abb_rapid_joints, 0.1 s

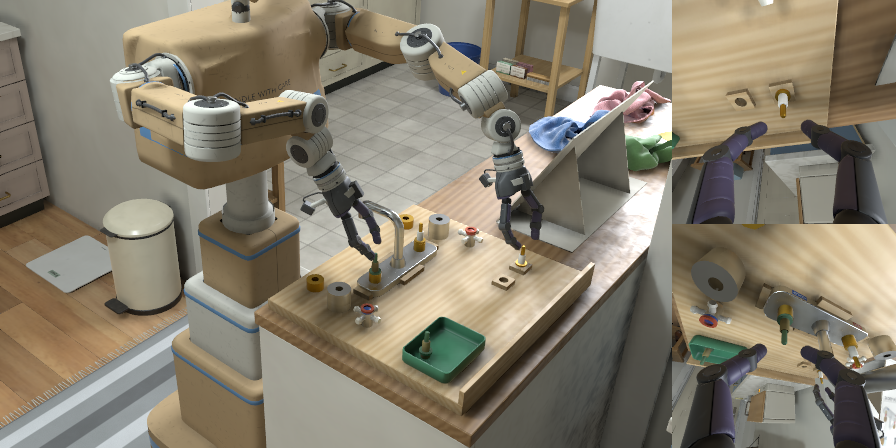R joints 99 19 -99 114 -69 -25 67, 442 -82 122, 48 23 -85, -43 90 0, 39, tips 0 -28 146, 0 27 147. L joints 96 -2 -121 31 -54 17 33, 640 167 100, 40 -7 -91, 18 98 0, 39, tips 0 28 146, 0 -27 147. Torso joints 544. Base. Camera 1218 -1111 960, -55 65 -52, 76 65 0
T_ROB_R: MoveAbsJ [99.3,18.8,-99.2,113.8,-69.0,-25.1,66.9], vmax, fine, tool0;
T_ROB_R: g_MoveTo 39.2;
T_ROB_R: Set_thumb [0.0,-28.4,146.2];
T_ROB_R: Set_index [0.0,27.4,146.7];
T_ROB_L: MoveAbsJ [96.0,-1.9,-121.0,30.6,-54.5,17.4,33.4], vmax, fine, tool0;
T_ROB_L: g_MoveTo 38.8;
T_ROB_L: Set_thumb [0.0,28.0,145.8];
T_ROB_L: Set_index [0.0,-27.4,146.8];
Set_torso [544.3];
Set_base [0.0,0.0,0.0];

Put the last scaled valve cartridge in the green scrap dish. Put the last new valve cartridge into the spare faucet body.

T_ROB_R: MoveAbsJ [99.2,18.8,-99.2,113.4,-68.8,-25.1,66.5], vmax, fine, tool0;
T_ROB_R: g_MoveTo 39.0;
T_ROB_R: Set_thumb [0.0,-28.3,146.2];
T_ROB_R: Set_index [0.0,27.8,146.6];
T_ROB_L: g_MoveTo 39.0;
T_ROB_L: Set_thumb [0.0,28.5,145.8];
T_ROB_L: Set_index [0.0,-28.0,146.7];
